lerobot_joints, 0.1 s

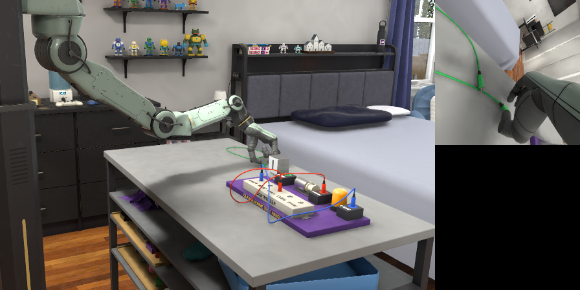R joints 5 48 53 -33 -75 22, 819 -180 11, -18 -29 -94, 84 -54 0, 11, tips 22 35 129, 24 78 131, 8 52 89, -14 49 79. Torso joints 534. Base. Camera -614 -1278 536, 70 67 -24, 69 -72 2
{"j1.pos": 5.3, "j2.pos": 48.2, "j3.pos": 52.6, "j4.pos": -32.9, "j5.pos": -74.8, "j6.pos": 22.2, "grip.pos": 10, "thumb_x.pos": 22.1, "thumb_y.pos": 34.9, "thumb_z.pos": 128.7, "index_x.pos": 23.5, "index_y.pos": 77.8, "index_z.pos": 130.8, "middle_x.pos": 8.2, "middle_y.pos": 52.5, "middle_z.pos": 89.2, "ring_x.pos": -13.6, "ring_y.pos": 48.5, "ring_z.pos": 79.2, "t1.pos": 534.3, "forward.pos": 0.0, "left.pos": 0.0, "turn_left.pos": 0.0}

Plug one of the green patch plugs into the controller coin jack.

{"j1.pos": 5.3, "j2.pos": 48.0, "j3.pos": 51.6, "j4.pos": -33.1, "j5.pos": -73.7, "j6.pos": 22.8, "grip.pos": 6, "thumb_x.pos": 22.1, "thumb_y.pos": 38.4, "thumb_z.pos": 128.7, "index_x.pos": 23.5, "index_y.pos": 74.3, "index_z.pos": 130.8, "middle_x.pos": 8.2, "middle_y.pos": 52.5, "middle_z.pos": 89.1, "ring_x.pos": -13.6, "ring_y.pos": 48.5, "ring_z.pos": 78.9, "t1.pos": 534.3, "forward.pos": 0.0, "left.pos": 0.0, "turn_left.pos": 0.0}
